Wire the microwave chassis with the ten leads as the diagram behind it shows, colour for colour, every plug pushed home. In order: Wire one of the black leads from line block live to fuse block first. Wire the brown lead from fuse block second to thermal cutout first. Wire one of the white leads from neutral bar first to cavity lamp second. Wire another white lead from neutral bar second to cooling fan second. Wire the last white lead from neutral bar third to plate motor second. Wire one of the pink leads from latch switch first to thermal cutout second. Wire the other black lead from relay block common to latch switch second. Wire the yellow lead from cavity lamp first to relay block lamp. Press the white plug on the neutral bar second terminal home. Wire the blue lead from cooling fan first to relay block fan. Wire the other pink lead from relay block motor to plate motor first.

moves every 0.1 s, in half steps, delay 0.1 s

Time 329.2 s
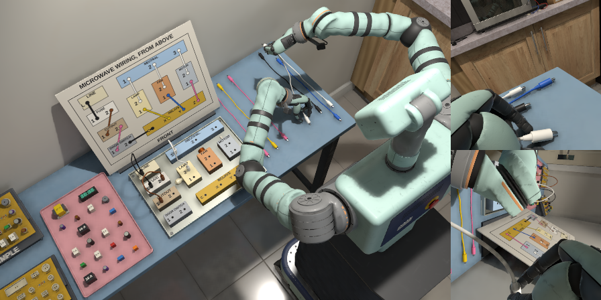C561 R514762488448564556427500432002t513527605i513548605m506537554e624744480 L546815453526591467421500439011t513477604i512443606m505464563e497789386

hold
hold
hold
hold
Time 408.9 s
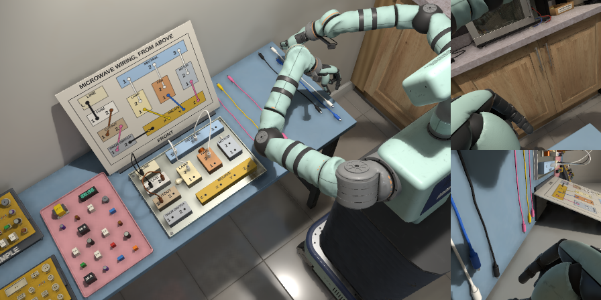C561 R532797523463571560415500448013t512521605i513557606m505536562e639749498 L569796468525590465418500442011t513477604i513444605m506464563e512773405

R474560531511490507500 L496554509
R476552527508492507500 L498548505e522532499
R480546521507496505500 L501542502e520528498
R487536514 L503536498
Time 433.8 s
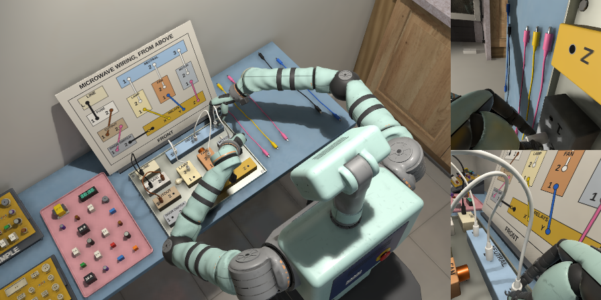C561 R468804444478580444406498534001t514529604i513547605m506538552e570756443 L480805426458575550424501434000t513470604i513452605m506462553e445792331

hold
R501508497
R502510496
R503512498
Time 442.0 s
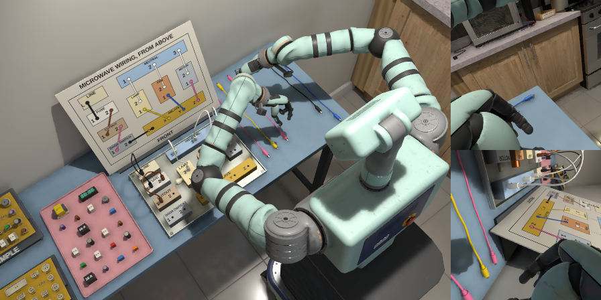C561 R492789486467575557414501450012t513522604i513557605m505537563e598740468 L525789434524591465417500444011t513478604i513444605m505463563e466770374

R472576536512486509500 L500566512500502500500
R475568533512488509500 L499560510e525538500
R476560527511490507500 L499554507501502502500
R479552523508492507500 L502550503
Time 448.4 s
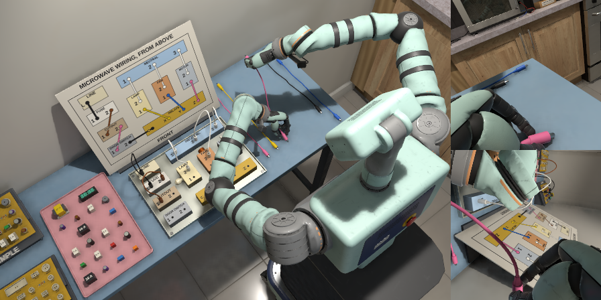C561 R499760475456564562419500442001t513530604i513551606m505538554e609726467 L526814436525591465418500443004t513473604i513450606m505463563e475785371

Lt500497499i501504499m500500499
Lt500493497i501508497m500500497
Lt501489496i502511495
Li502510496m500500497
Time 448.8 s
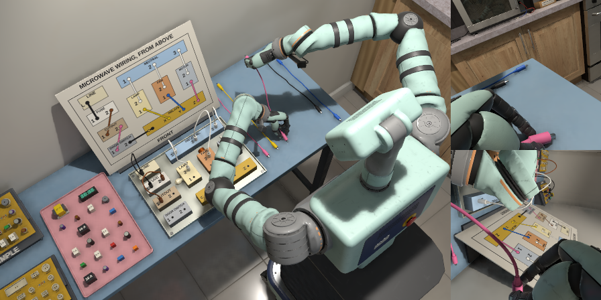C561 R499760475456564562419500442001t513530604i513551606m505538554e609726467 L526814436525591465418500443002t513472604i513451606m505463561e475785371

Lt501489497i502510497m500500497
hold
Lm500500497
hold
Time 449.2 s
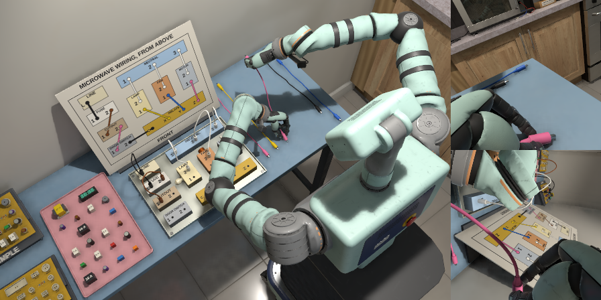C561 R499760475456564562419500442001t513530604i513551606m505538554e609726467 L526814436525591465418500443001t513471604i514451606m506463558e475785371

L501496497
R502496492498500501500 L498482501501498502500i501511496m500500498
R506496485493502499500 L493462504503498505500
R506496485485506497500 L486456503507496508500
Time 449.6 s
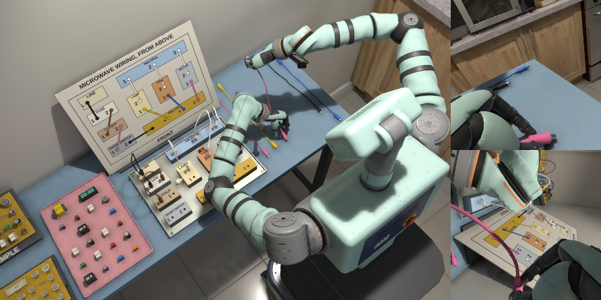C561 R499760474456565562418499442001t513530604i513551606m505538554e609726467 L526812437524591466418500442001t513471604i514451606m506463555e474785371

R500496488479510496500 L482458501511492512500m500500498
R494494490475512496500 L481460499512490514500
R492494491470514496500 L481462499513490515500
R494496490469514494500 L481462499514488517500
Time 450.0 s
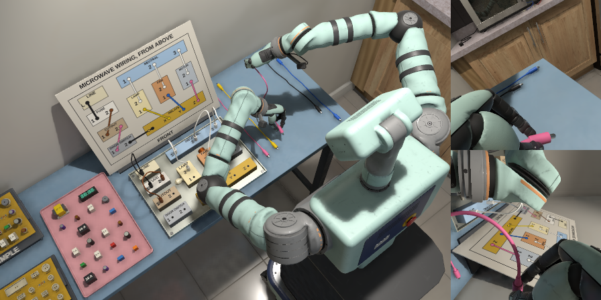C561 R499760471462576552414492450001t513530604i513551606m505538554e608724467 L522803438517595475422497437001t513471604i513451606m506463553e469780371

R493496492469514494500 L478462498514488517500
R494494494468516495500t501504499i501494498m500499501 L478464498513488518500
R493494492468516495500 L480464497513488518500
R493496492468514495500 L480464497514488517500e487484493
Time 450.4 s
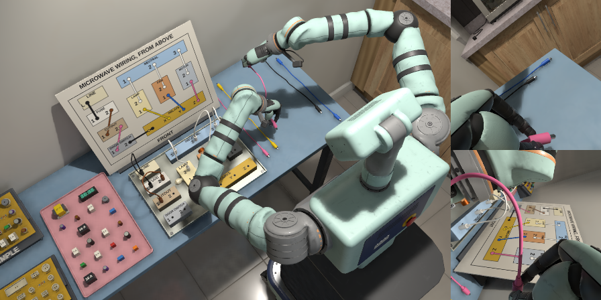C561 R498760470471589535408485463001t513530604i514550605m505537554e605723466 L516796439505599487429494430001t513471604i513451606m506463553e464774369

R494496494468514495500 L479464500514488517500
R493498495469516494500 L481464499514488517500
R493498495469516494500 L481464499515488519500
R494496494468514495500e485500497 L479464500515488519500
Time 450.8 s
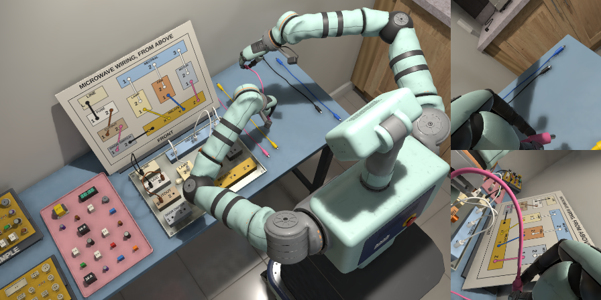C561 R496760468479597512404481481001t513530604i514550605m505537555e601724466 L511787439491600499438494422001t513471604i513451606m506463553e460768367

R494496494468514495500e483504498 L478464498514488517500
R494496494468516495500e486508499 L480466497514488517500
R494498494468516495500 L481466499514488520500
R494498494468514495500 L481464499514488520500
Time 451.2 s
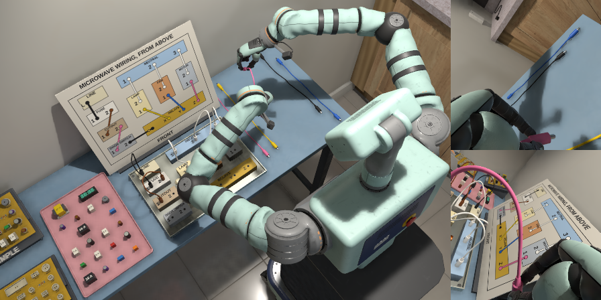C561 R495760467482598492402482495001t513530604i514550605m505537555e599724466 L506781440478597508446495416001t513471604i513451606m506463553e458765367

R495500496469514494500 L481466499514488517500
R495498496469516494500 L481466499514488517500
R494498494468516495500 L481464499514488517500
R496498493468514495500 L481464499515488519500
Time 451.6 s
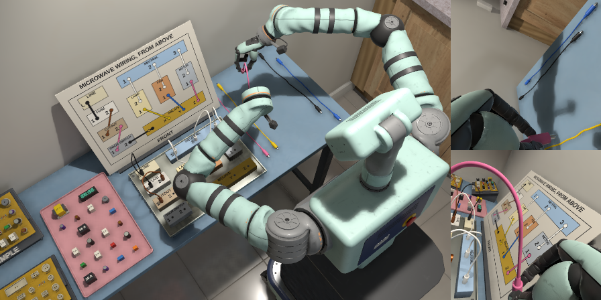C561 R493761465484594470401486510001t513530604i514550605m505537555e596726466 L501774440464592516454497411001t513471604i513451606m506463553e456759366

R496498493469514497500 L479466500515488519500
R494500494468516495500 L481466499514488517500
R494500494468516495500 L481466499513488518500
R496500493468514495500e490530503 L479466500514488520500e503490505
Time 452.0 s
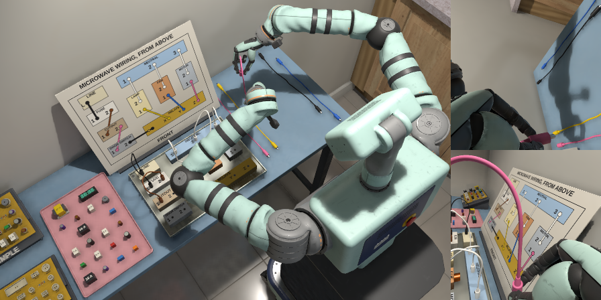C561 R492761464482584449403494524001t513530604i514550605m505537555e594729466 L496766441450584522463502407001t513471604i513451606m506463553e455754366

R496500493469514494500e490540503 L482466501515488519500
R498500497480510497500e492528502 L488478500510492510500
R501498497493504499500t501506498 L496490498
L501496497501500502500
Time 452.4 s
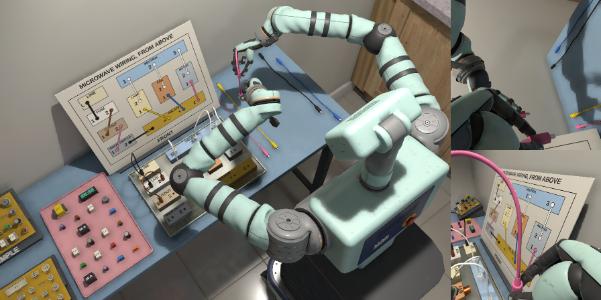C561 R491761463480574436405502533001t513530604i514550605m505537555e593734466 L492761442441577525469507405001t513471604i513451606m506463553e455751367

hold
hold
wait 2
R503498498
hold
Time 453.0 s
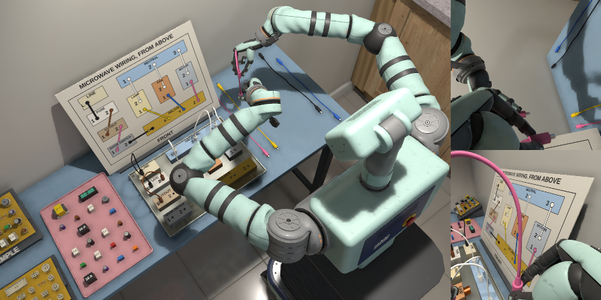C561 R491761463480574436406502533001t513530604i514550605m505537555e594734466 L492761442440576525469507405001t513471604i513451606m506463553e455751367

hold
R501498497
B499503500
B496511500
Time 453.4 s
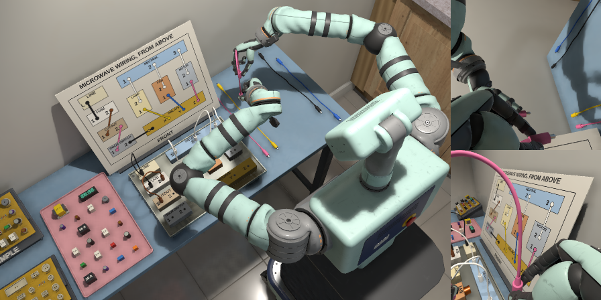C561 R491761463480574436406502533001t513530604i514550605m505537555e594734467 L492761442440576525469507405001t513471604i513451606m506463553e455751367

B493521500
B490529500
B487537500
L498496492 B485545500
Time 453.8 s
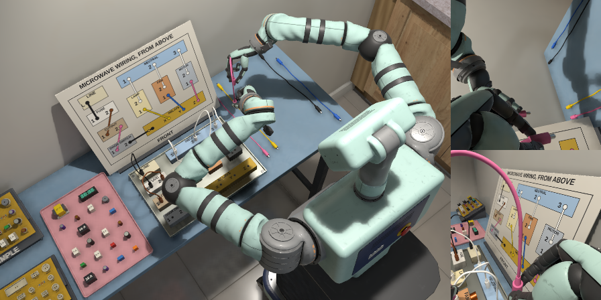C561 R485761454480574436406502533001t513530604i514550605m505537555e589734459 L486761433440576525469506405001t513471604i513451606m506463553e450751359

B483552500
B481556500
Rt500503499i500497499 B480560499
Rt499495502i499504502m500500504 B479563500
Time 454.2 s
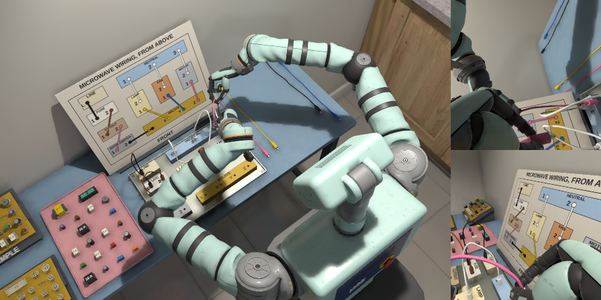C561 R470761434480574436406502533000t514534603i514546604m505537555e575734440 L471761413440576525469506405001t513471604i513451606m506463553e436751341

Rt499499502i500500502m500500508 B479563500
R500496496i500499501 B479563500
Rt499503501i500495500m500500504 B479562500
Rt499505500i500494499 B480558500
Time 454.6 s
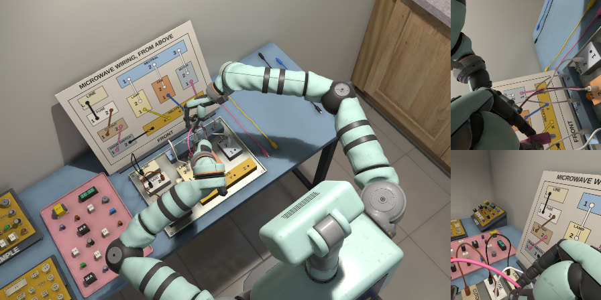C561 R453761410480574436406502533000t513533605i514546606m505537562e558734416 L454761388440576525469507405001t513471604i513451606m506463553e419751317

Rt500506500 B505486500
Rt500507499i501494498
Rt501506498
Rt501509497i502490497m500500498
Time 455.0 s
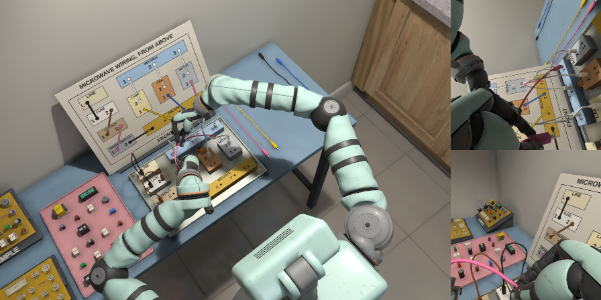C561 R451760405480575437406502533000t512535606i514545606m505537562e558735411 L452760384440576526468508405001t513471604i513451606m506463553e419751316

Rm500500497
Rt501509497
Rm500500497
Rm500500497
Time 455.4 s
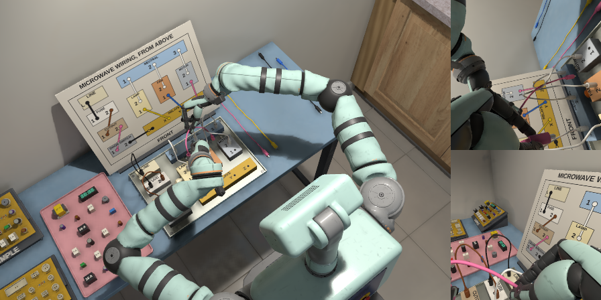C561 R451761409481574436405503532000t513535605i515544606m505537560e555734415 L452761388441576525469507405001t513471604i513451606m506463553e416751313

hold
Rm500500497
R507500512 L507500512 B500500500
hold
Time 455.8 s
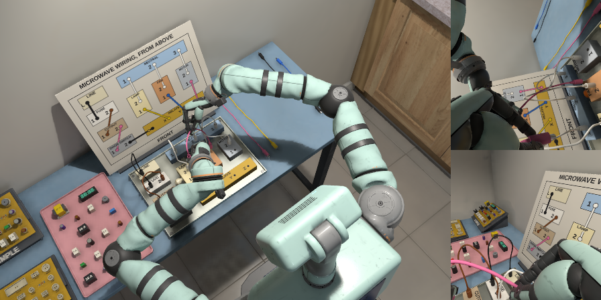C561 R454761412479574436406502533000t513535605i515544606m505537556e556735413 L455761390440576525468506405001t513471604i513451606m506463553e417751315

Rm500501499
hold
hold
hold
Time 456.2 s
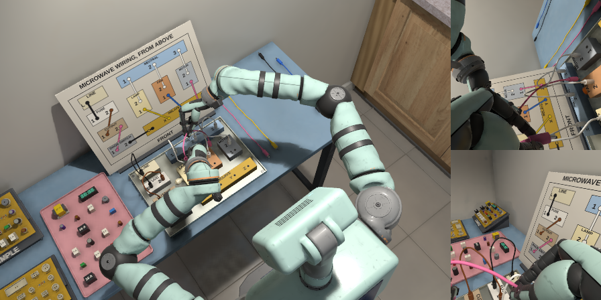C561 R452760409480574436406502533000t513535605i515544606m505538555e555734413 L453761387440576525469507405001t513471604i513451606m506463553e416751314

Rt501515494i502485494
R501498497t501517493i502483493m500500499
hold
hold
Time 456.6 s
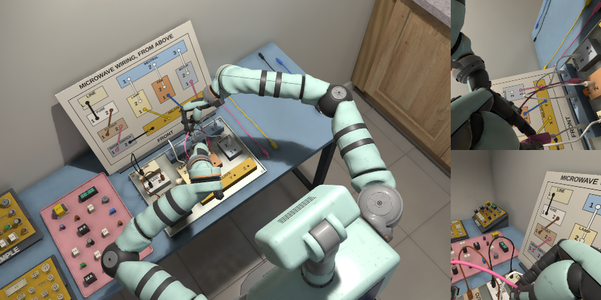C561 R452761410480574436406502533000t513534605i514543605m505538554e555734413 L453761389440576525469506405001t513471604i513451606m506463553e416751314

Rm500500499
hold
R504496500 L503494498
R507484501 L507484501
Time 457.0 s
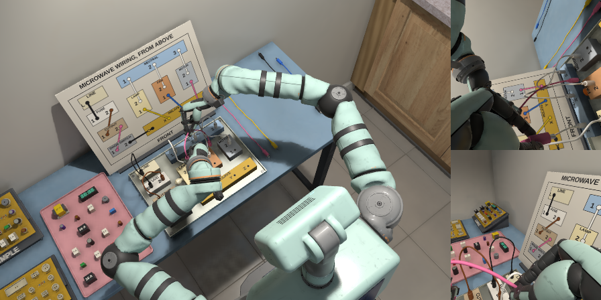C561 R452761410480574436406502533000t513534605i515543605m505538553e555734413 L453761388440576525469507405001t513471604i513451606m506463553e416751314

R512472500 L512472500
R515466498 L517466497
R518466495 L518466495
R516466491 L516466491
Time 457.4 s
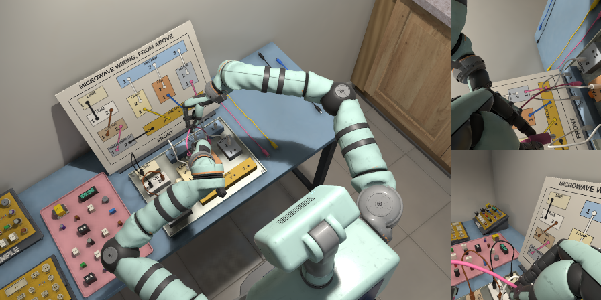C561 R455755410480574436406502533000t513534605i515543605m505538553e557732413 L456755389440576525469507405001t513471604i513451606m506463553e417747316

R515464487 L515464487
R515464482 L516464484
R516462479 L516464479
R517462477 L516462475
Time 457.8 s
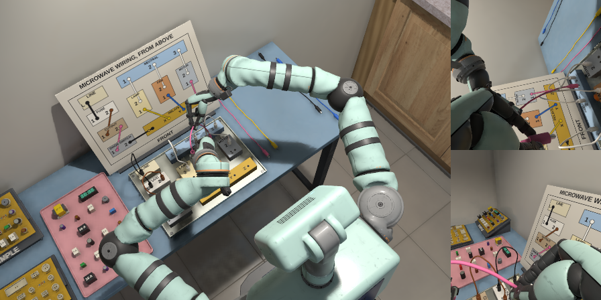C561 R458748407479574436406502533000t513534605i515543605m505538553e561728414 L459748386440576525469507405001t513471604i513451606m506463553e418740317

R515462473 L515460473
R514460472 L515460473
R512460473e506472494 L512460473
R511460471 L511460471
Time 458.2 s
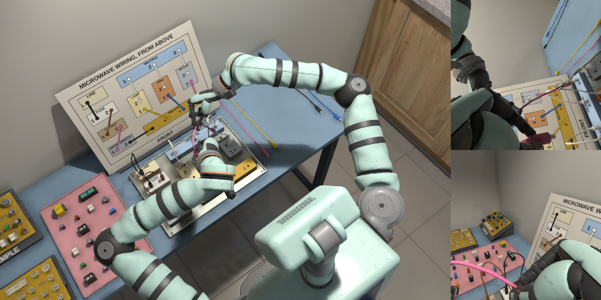C561 R461740402479574436406502533000t513534605i515543605m505538553e564723413 L462740381440576525469507405001t513471604i513451606m506463553e419731316

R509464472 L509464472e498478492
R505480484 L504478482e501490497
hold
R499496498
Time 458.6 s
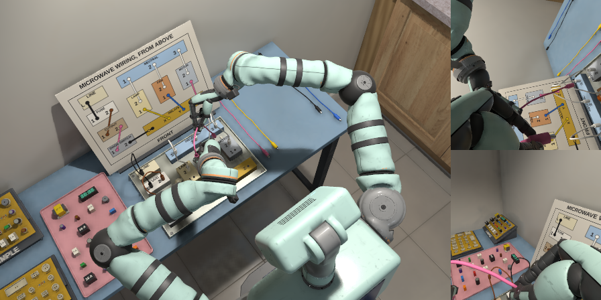C561 R463734398480574436406502533000t513534605i515543605m505538553e566718412 L464734376440576525468507405001t513471604i513451606m506463553e419725315

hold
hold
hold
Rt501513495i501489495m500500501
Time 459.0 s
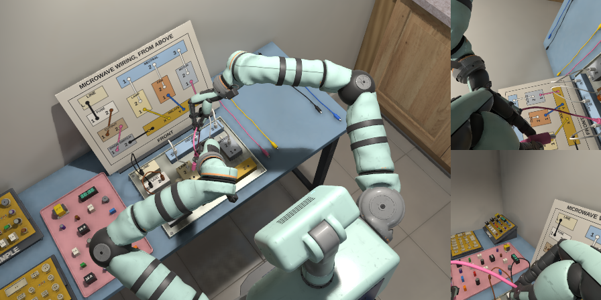C561 R462734398480574436406502533000t513534605i515543605m505538553e566718412 L463734377440576525469507405001t513471604i513451606m506463553e419724314

Rt500501498i499501499m500499505
Rt500490499i498511500m500499507
Rt500487500i499514500m500501506
Rt500487500i499513500m500500502
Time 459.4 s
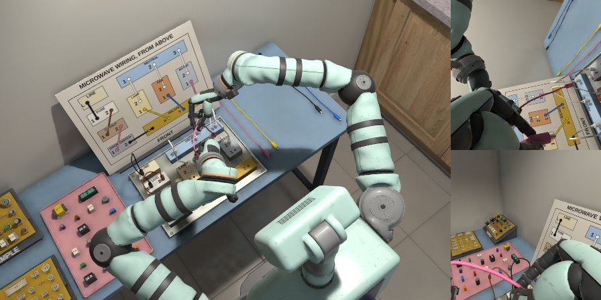C561 R462734398480574436406502533000t513531604i513548605m505537559e566718412 L463734377440576525469507405001t513471604i513451606m506463553e419724314

Rt500494500i500506500m500500502
hold
R502498499
R507500512m500500501
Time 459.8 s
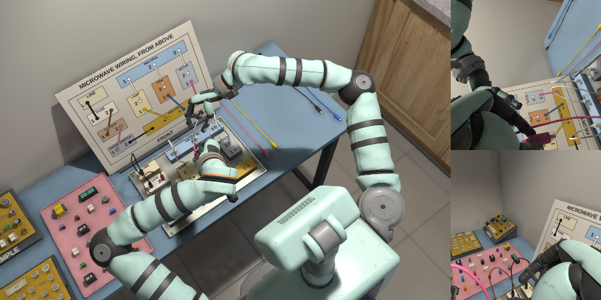C561 R462734398480574436406502533012t513522604i513557605m505537561e566718412 L463734376440576525469507405001t513471604i513451606m506463553e419724314

R511500528m500500501
R515506535
R514514533e502530508
R513522532e500534509
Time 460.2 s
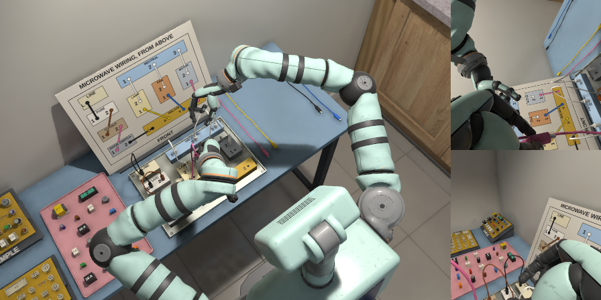C561 R465736404480574436406502533012t513522604i513557605m505537562e567720413 L463734377440576525469507405001t513471604i513451606m506463553e419724314

R511526531
R510532526
R511540524
R510546522
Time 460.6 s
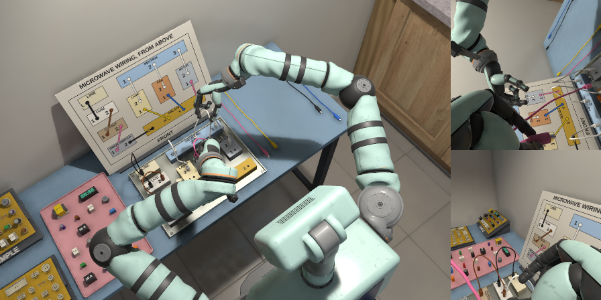C561 R467743411480574436406502533012t513522604i513557605m505537562e568726414 L463734377440576525469507405001t513471604i513451606m506463553e419724314

R509548520
R507532512
R502510503
hold
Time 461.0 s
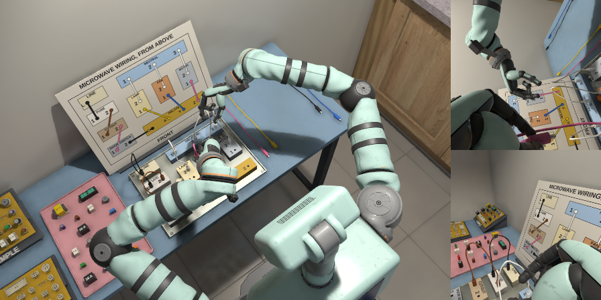C561 R469752416480574436406502533012t513522604i513557605m505537562e570732415 L463734377440576525469507405001t513471604i513451606m506463553e419724314

hold
hold
hold
Lt502491497i502512495m500499500
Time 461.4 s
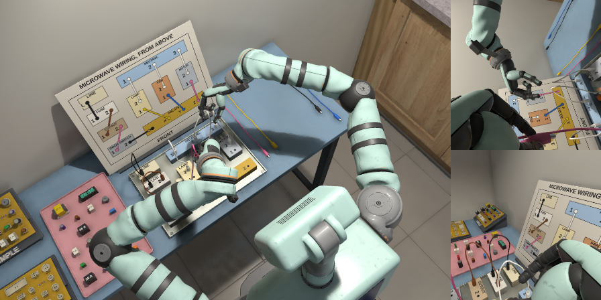C561 R469752415480574436406502533012t513522604i513557605m505537562e569732415 L463734376440576525469507405001t513471604i513451606m506463553e419724314

hold
R500496496
hold
hold
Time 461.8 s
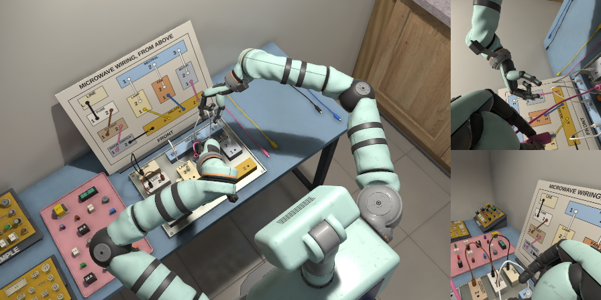C561 R469752415480574436406502533012t513522604i513557605m505537562e569732415 L463734377440576525469507405002t513472604i514453605m506462553e419724314

hold
hold
Lt501489497i502510497
hold
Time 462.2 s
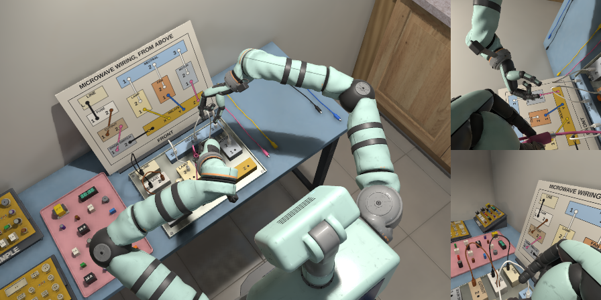C561 R469752415480574436406502533012t513522604i513557605m505537562e569732415 L463734377440576525469507405002t514472604i514453605m506462553e419724314

hold
hold
hold
hold
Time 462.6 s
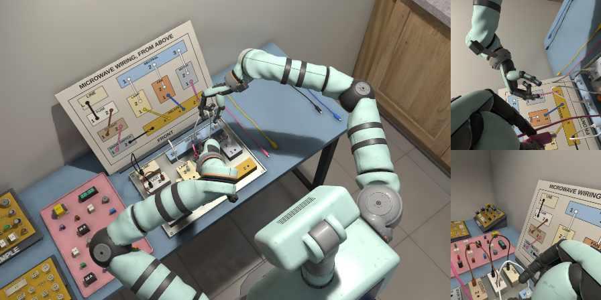C561 R469752415480574436406502533012t513522604i513557605m505537562e569732415 L463734377440576525469507405002t514472604i514452606m506462553e419724314

hold
hold
hold
hold
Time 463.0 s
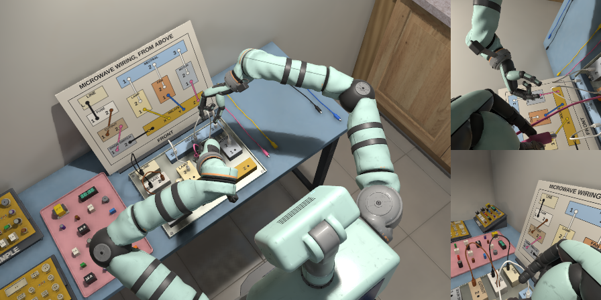C561 R469752415480574436406502533012t513522604i513557605m505537562e569732415 L463734377440576525469507405002t514472604i514452606m506462553e419724314

hold
hold
hold
hold
